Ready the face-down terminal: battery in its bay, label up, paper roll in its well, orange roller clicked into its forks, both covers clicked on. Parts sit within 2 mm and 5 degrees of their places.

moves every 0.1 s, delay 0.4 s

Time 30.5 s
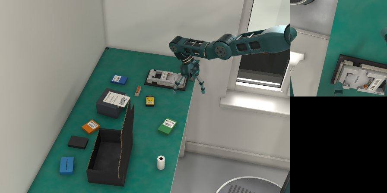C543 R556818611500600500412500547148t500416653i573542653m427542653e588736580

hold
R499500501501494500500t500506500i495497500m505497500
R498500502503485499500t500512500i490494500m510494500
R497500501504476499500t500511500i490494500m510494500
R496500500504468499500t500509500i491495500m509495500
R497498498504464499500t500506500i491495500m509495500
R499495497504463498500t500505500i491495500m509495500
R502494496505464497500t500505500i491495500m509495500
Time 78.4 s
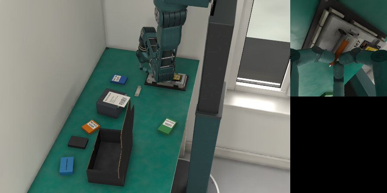C543 R514822643542590490587456479007t500484637i508505637m491505635e522772582

R500503500
R500502500
R500502500
R500502500
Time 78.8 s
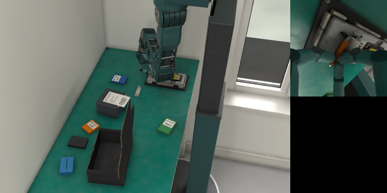C543 R514824643542590488587456478007t500484637i508505637m491505635e522771582

hold
hold
hold
Rt500504498i497498497
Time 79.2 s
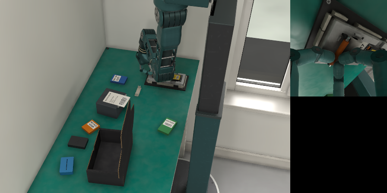C543 R514825643542590488587456478007t500484637i508505637m491505635e522771582

Rt500501499i501501498m498501500
Rt500498499i507504499m494504501
Rt500497500i508505500m493504502
Ri507504501
hold
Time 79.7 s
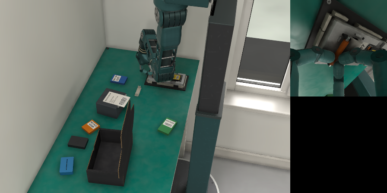C543 R514826643542590488587456478007t500484637i508505636m491505635e522771582

Ri501501500
hold
hold
R500501500
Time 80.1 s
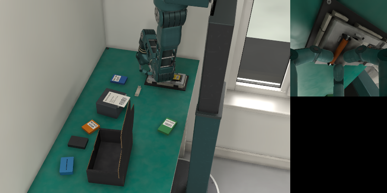C543 R514826643542590488587456478020t500481636i516509636m485509637e522771582

hold
R500500500
R500499500
R500498500
R500496500
R500494500
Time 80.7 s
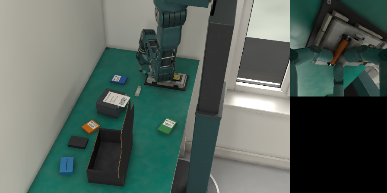C543 R514826643542590488587456478021t500481637i516509636m484509637e522771582

R500492500499500500500
R500490500
R500491500
hold
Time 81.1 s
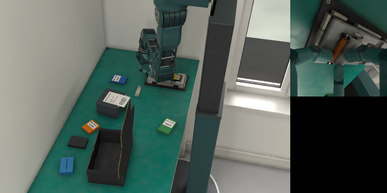C543 R514824643542590488587456478021t500481637i516509636m484509637e522771582

hold
hold
Rt500498502i502501502m497502502
Rt500484512i514508512m485508512
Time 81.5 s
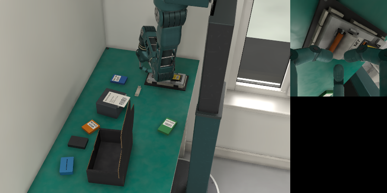C543 R514821643542590488587456478021t500481637i516509636m484509637e522771583

Rt500463518i534520519m465520518
Rt500445513i548528513m452528513
Rt500454503i542524503m458524503
Rt500473497
hold
Rt500497499
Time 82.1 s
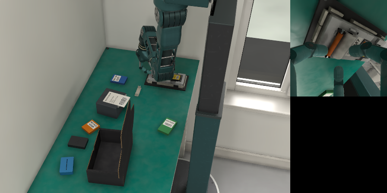C543 R514821643542590487587456478075t500454653i540523653m460523653e522771583

hold
hold
R508490500501500505500t500507500i497498500m503498500
R516481501503499509500t500513500i492496500m508496500
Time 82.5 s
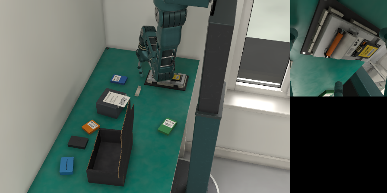C543 R514821643542590487587456478148t500417652i572542653m427542653e522771583

R522480501504499510500t500512500i490494500m510494500
R523484500503499509500t500508500i491495500m509495500
R517497499502499506500t500505500i491495500m509495500
R508509499501499503500t500504500i491495500m509495500
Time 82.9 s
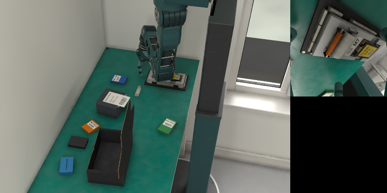C543 R515819643540591488588459478148t500418653i572541653m428542653e523771583

R502510500t500505500i491495500m509495500
Rt500506500i491495500m509495500
Rt500507500i490494500m509495500
Rt500508500i496498500m508495500
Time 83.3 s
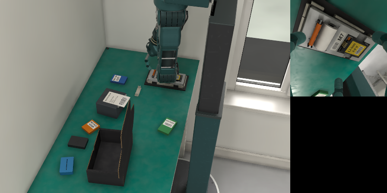C543 R524814643527596493593472478121t500431653i560535653m440535653e526772580

Rt500508500i496498500m503498500
Rt500508500i497498500m503498500
Rt500501500i492495499m508496499
Rt500499500i499500500m500500499
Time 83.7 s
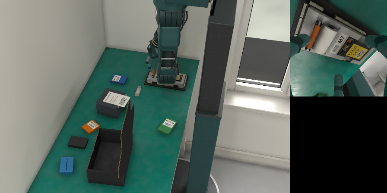C543 R524816643526596493594473478096t500440653i547527653m453527653e526772579

Rt500502500i498499500m502499500
Ri502501500m497502500
hold
hold
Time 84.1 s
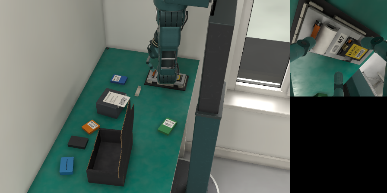C543 R524816643526596494594473478082t500447653i542524652m459524653e526772579

hold
hold
R500504500
R500509500
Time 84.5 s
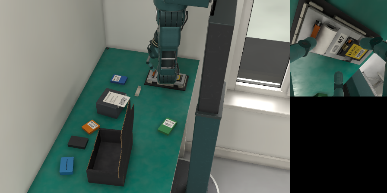C543 R524816643526596494594473478084t500449653i543525652m456525652e526772579

R500510499
R500508500
R501509499t500501500
R501510499
R502510499
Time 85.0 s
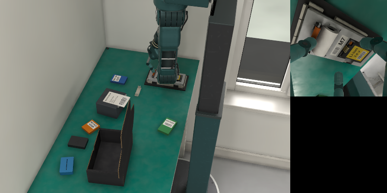C543 R524819643526596494594473478084t500449653i543525652m456525652e526772579

R503508499t500497501
R503497498
R503485498t500496502
R502485499t500498501
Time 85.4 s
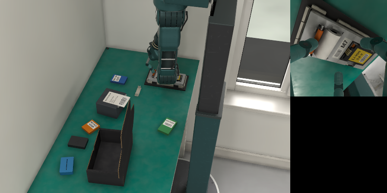C543 R523820644524597495594475478082t500453651i543525652m456525652e526772578

R500492500
Rt500501500
hold
Ri499500500m501499500
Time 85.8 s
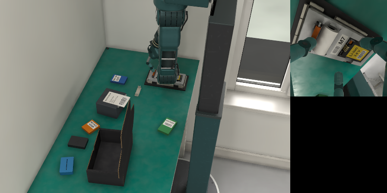C543 R524816643526597494594474478084t500449653i543525652m456525652e526772579

R490497494499499499500t500503500i496498500m504498500
R478494484498497499500t500501499i499500500m501499500
R466492475497495499500
R457490468496494500500
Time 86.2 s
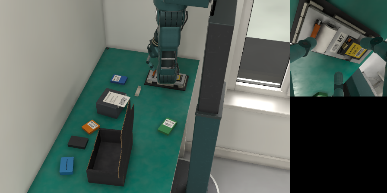C543 R524815643526596494594473478084t500449653i543525652m456525652e526772579

R454489464496493501500
R453488463496492501500
R454488463497491502500
R455488462497489503500
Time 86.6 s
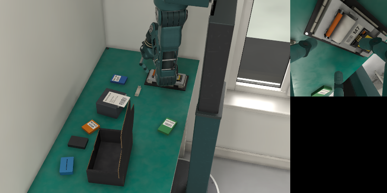C543 R511811633528596492595471486081t500450652i542524652m458524652e524773575

R456488460497487504500
R456489459497486505500
R457492457497483504500
R458494456497479503500
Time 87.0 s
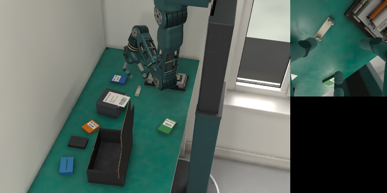C543 R491806617528596492596472501081t500450652i542524652m458524652e524773570

R459496454496476502500
R460499453496473502500
R462502452496470502500
R463505451497468503500
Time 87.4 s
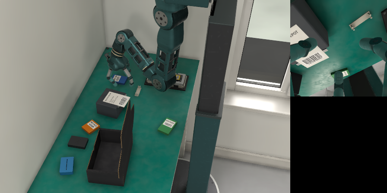C543 R472802598526597496593476527081t500450652i542524652m458524652e521773570

R464508450497467504500
R465511450497465505500
R466514451496464507500
R466517452495464508500
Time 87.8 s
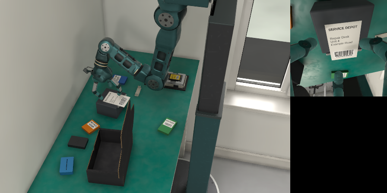C543 R458803580525597502577479560081t500450652i542524652m458524652e515772571

R466519454495465509500
R466519455494466510500
R469518459495469510500
R472516464496472510500
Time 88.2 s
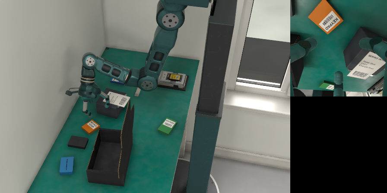C543 R443808558515598509537486592081t500450652i542524652m458524652e505770568

R477514470497477510500
R482511476498482509500
R489506486499489506500
hold
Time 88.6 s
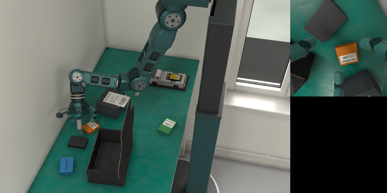C543 R429816540498600507490493599081t500450652i542524652m458524652e495767563

R500500500
hold
R500501501
R498510501
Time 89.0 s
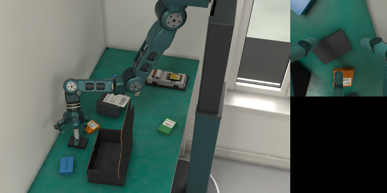C543 R422820531486599503469493595081t500450652i542524652m458524652e489764559

R496522502
R496526503
R496522502
R498513501
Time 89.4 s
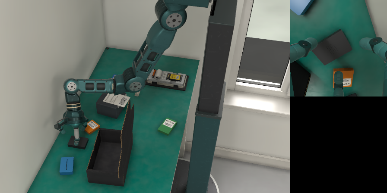C543 R422822531486599503469493595081t500450652i542524652m458524652e489764559

R500505500
hold
hold
Rt500513500m512493500
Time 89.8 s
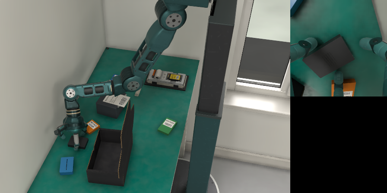C543 R421831532486599503469493595081t500450652i542524652m458524652e487763559

hold
Rt500510500
Rt500505500m506497500
Rt500507500m509495499
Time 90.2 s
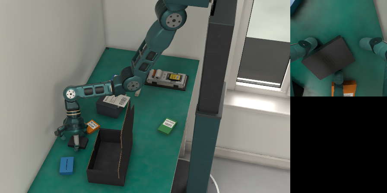C543 R421831532486599503469493595078t500453652i542524652m460523652e487763559

Rt500510500m512493498
Rt500512499m515491497
Rt500513497m518490495
R500501501501500500500t500515495m519489494
Rt500516494
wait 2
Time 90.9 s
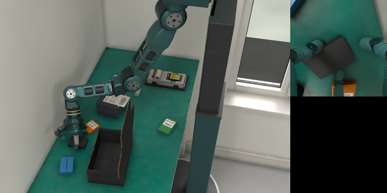C543 R421831532486599502469493595067t500461654i542524652m467519654e487763559

R507491509500505498500
R514480519500511497500
R519471530501516498500
R522467538503519499500
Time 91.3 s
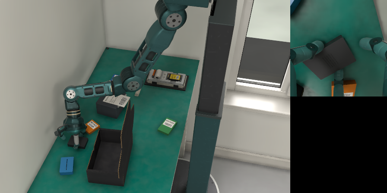C543 R421831532486599503469492595067t500462653i542524652m467519654e487763559

R523466542503522500500
R524467544504524502500
R527471544504525502500
R531474543503525502500
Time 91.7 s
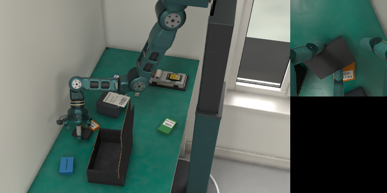C543 R428820544490599507490492599067t500462653i542524652m467519654e498768564

R535480544502526502500
R539486544501527502500
R541492544501529502500
R542496543500530502500
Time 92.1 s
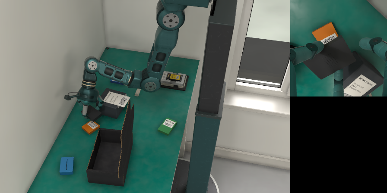C543 R438808561491599514522488597067t500462653i542524652m467519654e508771567

R543498542500531501500
R544499541500532501500
R545500540500533500500
R546501539500534500500
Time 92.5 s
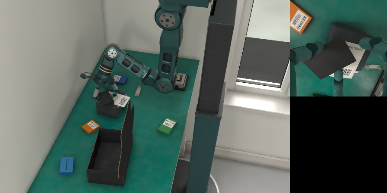C543 R458803582494598517565490576067t500462653i542524652m467519654e528773566

R547504538501535500500
R548506537502536500500
R549508535502537500500
R549509533503537500500
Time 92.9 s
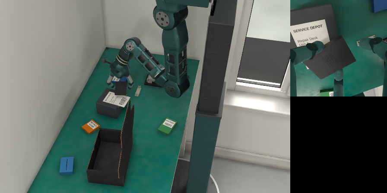C543 R478802600502599516593493536067t500462653i542524652m467519654e537772556

R550510531503537500500
R551511531503537500500
R552512530502537500500
R553513529501537500500
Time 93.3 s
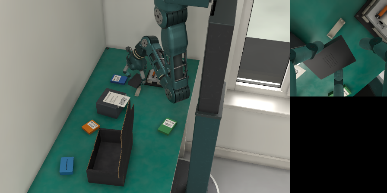C543 R499805615509599514598494482067t500462653i542524652m467519654e535770546

R551515527500536501500
R548517525499533501500
R542518521498528500500
R535518516498522500500
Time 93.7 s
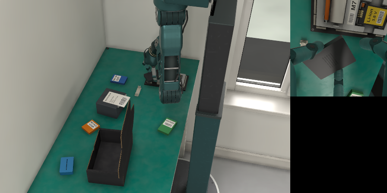C543 R521810627514599509574496433067t500462653i542524652m467519654e526771547

R527515512498517500500
R519512509498513500500
R510506505499507499500
hold
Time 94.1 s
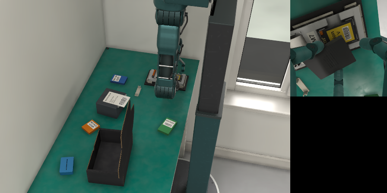C543 R539818636514599500540494408067t500462653i542524652m467519654e524772557

R500500500
hold
R500501500500500501500
R501503501497499503500
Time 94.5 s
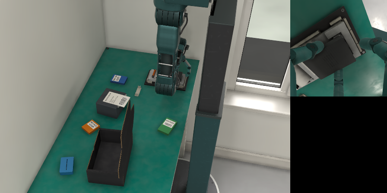C543 R544821638513599496528492404067t500462653i542524652m467519654e525773561

R502505502495499505500
R502504502496499505500
R503502500498500502500
R502501500499500498500
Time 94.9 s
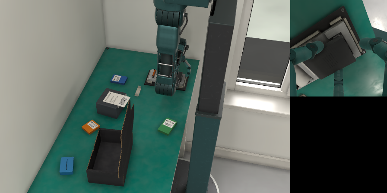C543 R544822638513599495528492404067t500462653i542524652m467519654e525773561

R500501501499500496500
R499501502501500496500
R500502501502500498500
R499503499503500499500
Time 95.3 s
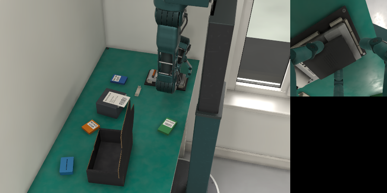C543 R545823639509599490530488405067t500462652i542524652m467519654e526773565

R499503498504500499500
R499502499
hold
hold
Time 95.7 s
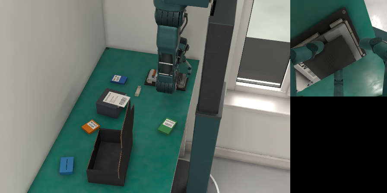C543 R545824639512599492529488405067t500462652i542524652m466519654e526773564

hold
R500501500t500501500m502499499
Rt500499500m501500500
Ri501501500m499500500
Rt500499500i502501500m499500500
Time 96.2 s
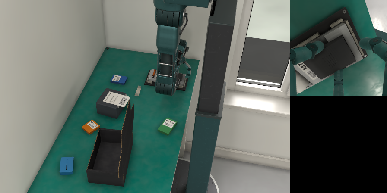C543 R545825639513599495529491405067t500462652i542524652m466519654e525773562

R499499500t500499500i503502500m499501500
R499497500t500498500i503502500m498501500
R500491500t500491500i506503500m491505499
R500485498i503502500m493504499
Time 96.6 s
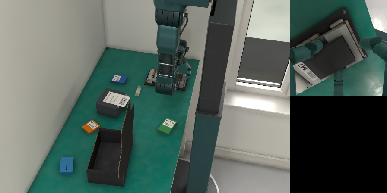C543 R545825639513599495529491405070t500460653i543525652m465520654e525773562

R500489490i501500500
R499496480t500499500i498499500m499500499
R498499476i497498500
R498500478i496498500
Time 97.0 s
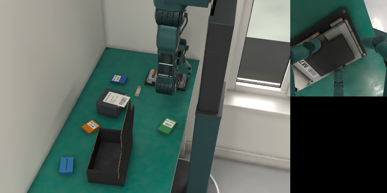C543 R545822639513599495529491405081t500454653i547527652m459523654e525773562

R499504486i496498500
R500508495500500500500
R500510500
R500510500t500499500
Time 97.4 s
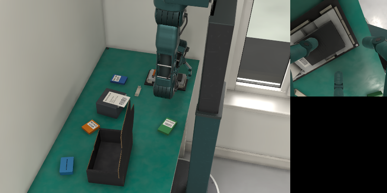C543 R544820630513599495529491405084t500451653i546526652m457525653e523772555

R501513499
R501514498t500496501
R501514497t500494502
R501511497t500493502
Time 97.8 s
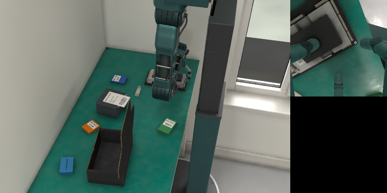C543 R544822629513599497530494405079t500454652i543525652m457525652e521771551

R501499497t500492503
R500487498t500492503
R500487501
R500493501t500502499
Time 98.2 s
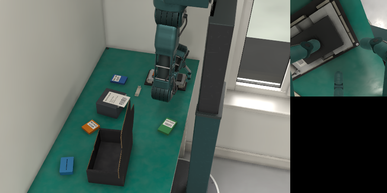C543 R544823629512599500530496405079t500455651i543525652m457525652e521771551

Rt500504499
hold
R498499498500499500500t500501500
R487495494498493500500
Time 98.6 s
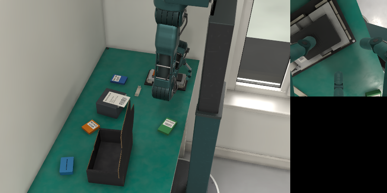C543 R544819629513599496529492405084t500447654i543525652m457525652e521772552

R474490488496486501500
R461487481495478502500
R452486476494473503500
R448487474494470504500
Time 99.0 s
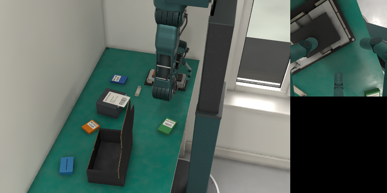C543 R543818628513599495531491405082t500451653i543525652m457525652e522772552

R447488474494469505500
R447489473495468506500
R447489472495466507500
R448489471495465507500
